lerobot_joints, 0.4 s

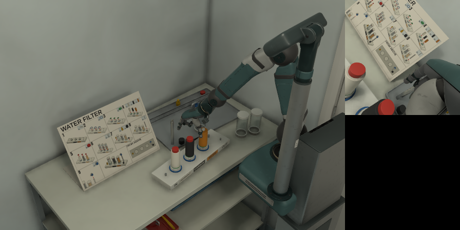R joints -25 8 138 -2 2, 440 197 185, -1 1 -100, 91 41 -1, 64, tips 15 -6 124, 15 103 125, 6 44 75. Torso joints 691. Base. Camera -696 1084 1378, 65 -46 -61, -58 -81 -1
{"j1.pos": -25.2, "j2.pos": 7.7, "j3.pos": 137.8, "j4.pos": -2.2, "j5.pos": 1.5, "grip.pos": 67, "thumb_x.pos": 14.9, "thumb_y.pos": -6.2, "thumb_z.pos": 123.8, "index_x.pos": 15.3, "index_y.pos": 102.8, "index_z.pos": 124.7, "middle_x.pos": 6.1, "middle_y.pos": 43.6, "middle_z.pos": 74.5, "t1.pos": 690.8, "forward.pos": 0.0, "left.pos": 0.0, "turn_left.pos": 0.0}

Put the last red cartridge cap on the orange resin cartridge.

{"j1.pos": -17.3, "j2.pos": 6.4, "j3.pos": 132.0, "j4.pos": 4.5, "j5.pos": 1.6, "grip.pos": 35, "thumb_x.pos": 16.3, "thumb_y.pos": 16.6, "thumb_z.pos": 106.9, "index_x.pos": 15.4, "index_y.pos": 82.3, "index_z.pos": 113.6, "middle_x.pos": 6.2, "middle_y.pos": 43.0, "middle_z.pos": 75.0, "t1.pos": 690.7, "forward.pos": 0.0, "left.pos": 0.0, "turn_left.pos": 0.0}
